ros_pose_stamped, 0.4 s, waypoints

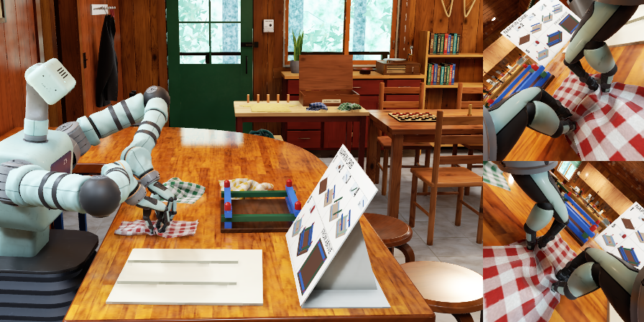R 410 -67 1013, 1 10 -99, 98 21 3, 1, tips 13 28 105, 18 39 104, 4 44 105. L 421 11 1014, 0 -12 -99, -96 26 -3, 0, tips 13 -28 105, 19 -39 105, 6 -40 105. Base. Camera 695 -1695 1626, -3 97 -24, 100 3 0
right_pose: {position: {x: 0.4098, y: -0.0665, z: 1.0132}, orientation: {x: -0.629, y: -0.776, z: -0.043, w: 0.031}}
right_gripper: {position: 0.0012}
right_thumb: {thumb_x: 0.0131, thumb_y: 0.0277, thumb_z: 0.1046}
right_index: {index_x: 0.0179, index_y: 0.0386, index_z: 0.1043}
right_middle: {middle_x: 0.0038, middle_y: 0.0444, middle_z: 0.1050}
left_pose: {position: {x: 0.4205, y: 0.0114, z: 1.0140}, orientation: {x: 0.605, y: -0.794, z: 0.047, w: 0.035}}
left_gripper: {position: 0.0000}
left_thumb: {thumb_x: 0.0133, thumb_y: -0.0279, thumb_z: 0.1049}
left_index: {index_x: 0.0185, index_y: -0.0393, index_z: 0.1046}
left_middle: {middle_x: 0.0061, middle_y: -0.0401, middle_z: 0.1046}
base: {forward: 0.0000, left: 0.0000, turn_left: 0.000}

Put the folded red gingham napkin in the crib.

right_pose: {position: {x: 0.4098, y: -0.0665, z: 1.0172}, orientation: {x: -0.626, y: -0.778, z: -0.043, w: 0.030}}
right_gripper: {position: 0.0000}
right_thumb: {thumb_x: 0.0160, thumb_y: 0.0575, thumb_z: 0.0907}
right_index: {index_x: 0.0145, index_y: 0.0201, index_z: 0.0935}
right_middle: {middle_x: 0.0041, middle_y: 0.0346, middle_z: 0.1000}
left_pose: {position: {x: 0.4205, y: 0.0114, z: 1.0160}, orientation: {x: 0.606, y: -0.794, z: 0.045, w: 0.035}}
left_thumb: {thumb_x: 0.0159, thumb_y: -0.0571, thumb_z: 0.0910}
left_index: {index_x: 0.0146, index_y: -0.0212, index_z: 0.0940}
left_middle: {middle_x: 0.0044, middle_y: -0.0325, middle_z: 0.0994}
base: {forward: 0.0000, left: 0.0002, turn_left: 0.000}
